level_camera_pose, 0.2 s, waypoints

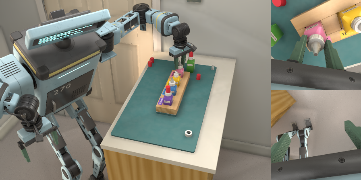R -408 880 820, 0 100 0, -73 0 -68, 110. L 183 953 1466, 0 100 0, -84 0 -55, 35. Base. Camera 1074, -4 60 80, 100 6 0
R398720455500600500427500432110 L546738617500600500416500445035 B500500500

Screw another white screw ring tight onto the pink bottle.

R398720455500600500426500432110 L546739617500600500416500445046
